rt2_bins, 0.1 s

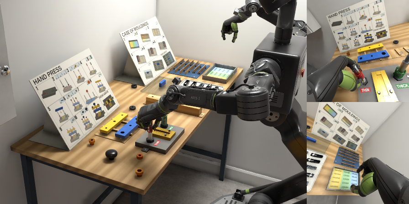R 342 -419 232, 0 1 -100, 94 -34 0, 27, tips 15 18 125, 15 75 126, 7 44 74, -10 40 66, -21 39 60. L 396 391 89, 10 -30 -95, -96 -27 -2, 15, tips 15 -32 124, 23 -63 125, 7 -61 125, -10 -43 56, -22 -42 51. Base. Camera -184 1580 828, 39 -81 -43, -90 -44 2

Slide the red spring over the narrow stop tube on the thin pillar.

0 128 128 128 128 128 128 183 128 128 128 128 128 128 128 128 128 128 128 128 128 128 128 127 129 127 128 128 128 254 128 128 128 128 128 128 128 128 128 128 128 128 128 128 128 128 128 128
